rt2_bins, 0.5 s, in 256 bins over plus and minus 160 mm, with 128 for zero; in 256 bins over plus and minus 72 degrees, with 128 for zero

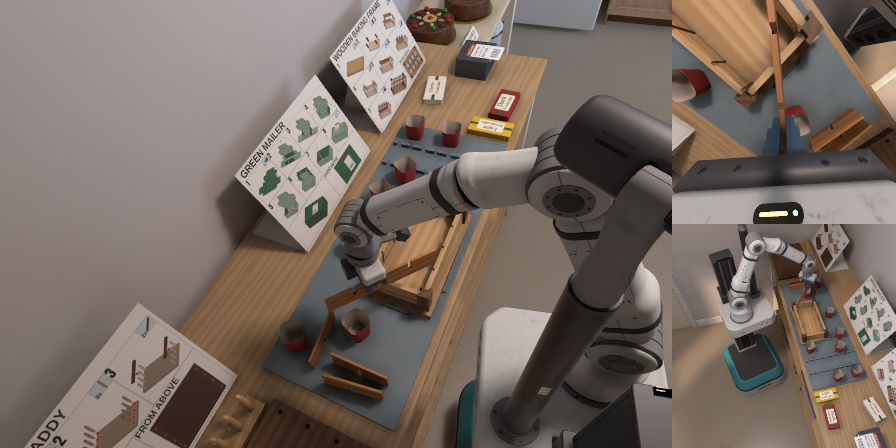R 123 470 156, -1 1 -100, -80 -61 0, 5. Base. Camera -346 291 1033, 56 26 -79, 23 -96 -15

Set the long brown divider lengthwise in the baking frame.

0 221 82 123 128 128 182 255 128 128 128
